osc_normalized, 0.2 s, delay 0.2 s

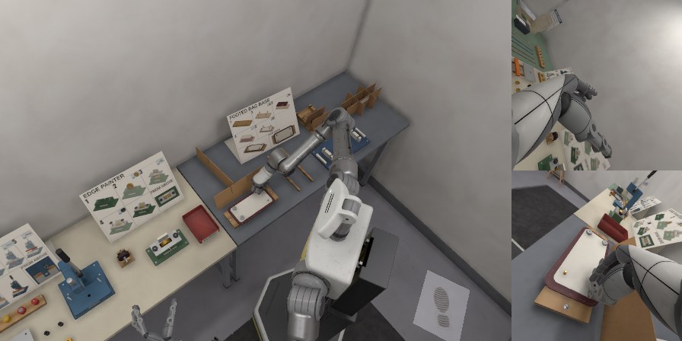R 453 -334 47, -1 0 -100, 54 84 -1, 13, tips 16 35 135, 25 64 135, 6 64 136, -12 47 60. L 507 452 488, 56 -81 17, -82 -57 2, 104, tips 9 10 133, 25 -112 135, 7 -113 135, -11 -113 131. Base. Camera 146 596 1735, 19 -51 -84, -91 -41 4

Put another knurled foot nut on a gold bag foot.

[0.003, -0.001, -0.001, -0.001, -0.002, -0.520, 0.99, -0.001, 0.007, 0.001, 0.000, 0.000, 0.000, 0.000, 0.000, 0.000, 0.000, 0.000, 0.000, 0.000, 0.000, 0.000, 0.000, 0.000, 0.000, -1.00, 0.000, 0.000, 0.000, 0.000, 0.000, 0.000, 0.000, 0.000, 0.000, 0.000, 0.000, 0.000, 0.000, 0.000, 0.000]
